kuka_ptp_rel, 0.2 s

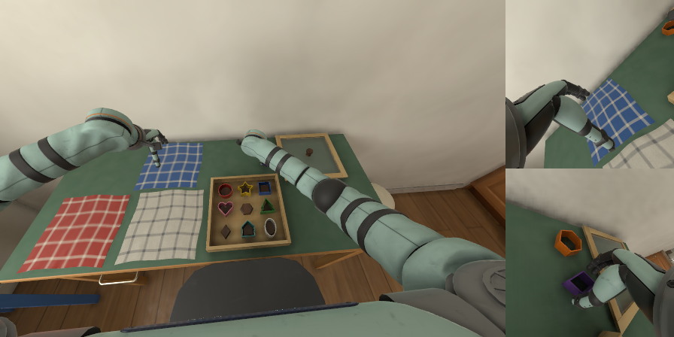R joints 52 8 -40 56 35 -109 127, 583 -116 827, 0 0 -100, 63 -78 0, 54, tips 12 6 104, 18 73 105, 3 73 105. L joints 49 67 -45 116 73 -87 84, 501 252 998, 0 0 -100, -100 0 0, 81, tips 13 10 103, 18 -89 104, 3 -90 105. Torso joints 302. Base. Head -5 50. Camera 105 -5 1422, 59 -6 -81, -9 -100 1

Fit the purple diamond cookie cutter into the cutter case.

R: PTP_REL {A1 0.47, A2 0.22, A3 -1.57, A4 -1.20, A5 0.65, A6 1.38, A7 0.38}
L: PTP_REL {A1 -0.05, A2 -0.07, A3 -0.05, A4 -0.06, A5 -0.10, A6 0.04, A7 -0.02}
